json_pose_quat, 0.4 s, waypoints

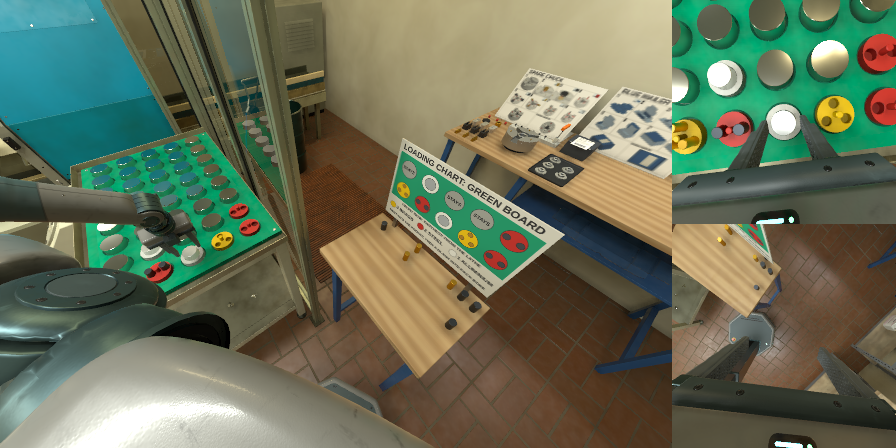R 333 -358 485, 0 0 -100, 0 -100 0, 128. L 320 702 83, 13 23 -96, 88 -47 0, 58. Base. Head 25 50. Camera 123 34 764, 58 27 -77, 42 -91 0
{"right": {"position": [0.333, -0.358, 0.485], "rotation": [0.001, -1.000, 0.000, 0.000], "gripper": 0.128}, "left": {"position": [0.320, 0.702, 0.083], "rotation": [0.067, -0.851, -0.508, -0.114], "gripper": 0.058}, "base": [0.000, 0.000, 0.000], "head": [0.437, 0.871]}

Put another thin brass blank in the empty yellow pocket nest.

{"right": {"position": [0.333, -0.359, 0.485], "rotation": [0.002, -1.000, 0.000, 0.000]}, "left": {"position": [0.342, 0.633, 0.113], "rotation": [0.063, -0.867, -0.479, -0.120]}}
